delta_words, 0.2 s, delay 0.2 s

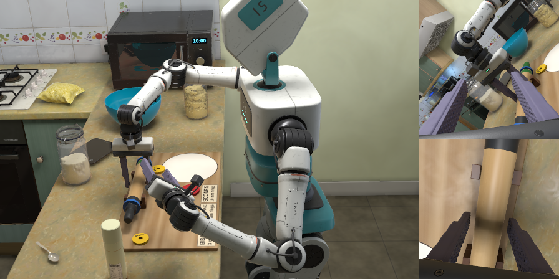R -280 1016 1600, 1 100 1, -100 1 4, 60. L -190 846 1407, -36 0 93, 71 65 28, 72. Base. Camera 1074, -2 47 88, 100 4 0

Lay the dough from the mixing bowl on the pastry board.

R left 8 up 69 away 54 ccw 5 tipleft 1 open 40 L right 0 B500500500
